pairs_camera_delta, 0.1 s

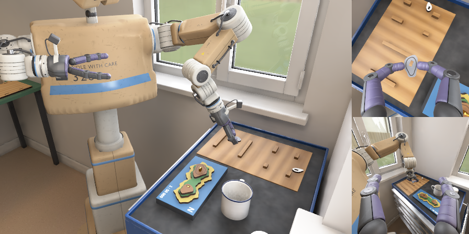R -204 -147 791, 97 -6 25, 24 54 -81, 126, tips 0 -74 146, 0 74 147. L 219 80 1017, 53 75 39, -6 49 -87, 23, tips 0 21 130, 0 -19 131. Base. Camera 649, 0 -87 -49

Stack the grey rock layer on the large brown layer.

R: position x=+0 y=+0 z=+0 | L: position x=-25 y=+11 z=-20 rotation rx=+0.1 ry=+14.6 rz=+8.7 grip=-15 thumb thumb_x=+0 thumb_y=-14 thumb_z=-8 index index_x=+0 index_y=+20 index_z=-11 | base forward=+0 left=+0 turn_left=+0.0
